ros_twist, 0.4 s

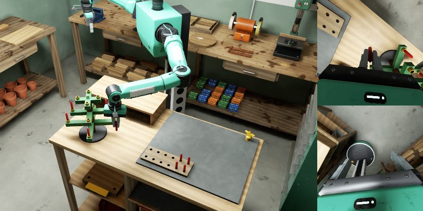R 462 -279 368, 0 0 -100, 0 -100 0, 110. L 568 634 219, 1 -1 -100, 90 -44 1, 11. Base. Camera 881 1820 1319, -33 -71 -62, -91 41 2

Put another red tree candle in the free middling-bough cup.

right_twist: {linear: {x: 0.000, y: -0.001, z: 0.000}, angular: {x: 0.00, y: 0.00, z: 0.00}}
right_gripper: {position: 0.110}
left_twist: {linear: {x: 0.165, y: -0.166, z: 0.069}, angular: {x: 0.00, y: 0.00, z: 0.00}}
left_gripper: {position: 0.000}
cmd_vel: {linear: {x: 0.000, y: 0.000}, angular: {z: 0.000}}
